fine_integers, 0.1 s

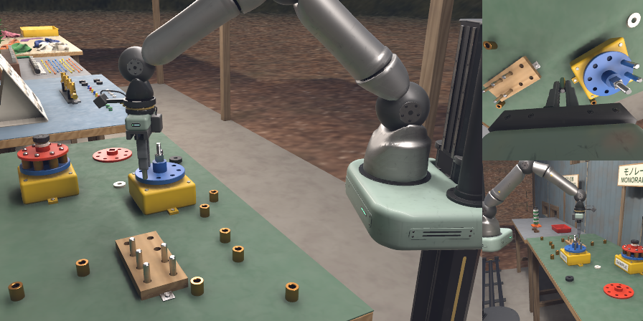R 630 19 151, 0 0 -100, -1 -100 0, 11. Base. Camera 434 1013 527, -3 -94 -35, -100 3 0
62961,1908,15058,-31375,173,-44,1052,0,0,0

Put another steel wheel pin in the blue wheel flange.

64212,-2920,15684,-31386,183,-64,0,1,-3,0
